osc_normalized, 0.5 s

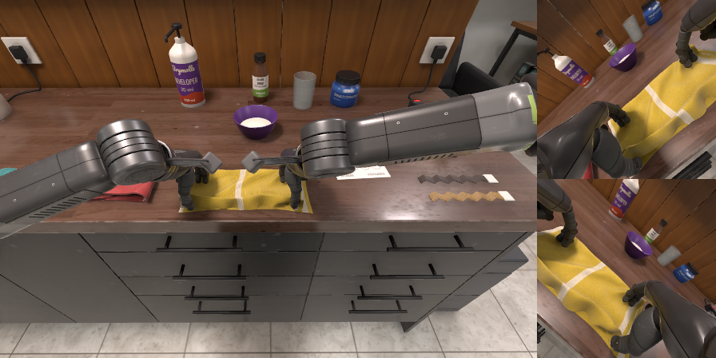R 508 -49 927, 3 0 -100, 99 15 3, 61, tips 15 8 125, 24 84 126, 6 84 126, -10 40 66, -22 39 59. L 504 157 926, 3 0 -100, -99 11 -3, 62, tips 15 -8 124, 24 -85 125, 7 -85 125, -10 -40 66, -21 -39 59. Base. Head 0 39. Camera 122 1 1333, 72 0 -70, 0 -100 0

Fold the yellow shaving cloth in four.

[0.041, 0.006, 0.003, 0.000, 0.000, 0.000, 0.03, 0.001, 0.140, -0.002, -0.006, -0.052, -0.003, 0.000, -0.062, -0.009, 0.000, 0.000, -0.016, 0.004, 0.000, -0.010, 0.038, -0.004, -0.001, 0.000, 0.000, 0.000, -0.22, -0.001, -0.084, 0.005, -0.003, 0.043, 0.000, 0.000, 0.045, -0.007, 0.000, -0.004, -0.009, -0.001, 0.000, -0.006, 0.000, 0.000, 0.000, 0.000, 0.000]
